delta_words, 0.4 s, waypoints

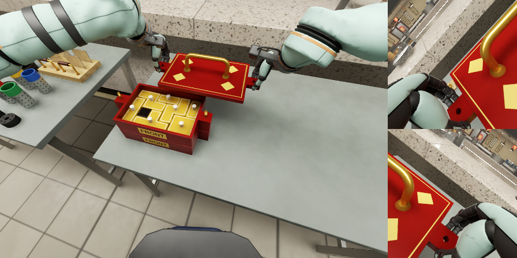R 173 294 359, -19 98 6, 29 0 96, 31, tips 13 17 104, 20 61 105, 6 61 105. L -104 293 443, 1 100 0, -30 0 -95, 31, tips 13 -16 104, 20 -60 106, 5 -60 106. Base. Camera 472, -1 83 56, 100 1 0

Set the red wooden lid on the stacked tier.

R left 116 down 12 near 61 tipaway 0 close 15t501513497i499493499m500492498 L left 119 down 12 near 63 tipaway 0 close 14t501486497i499507499m500507498 B500500500
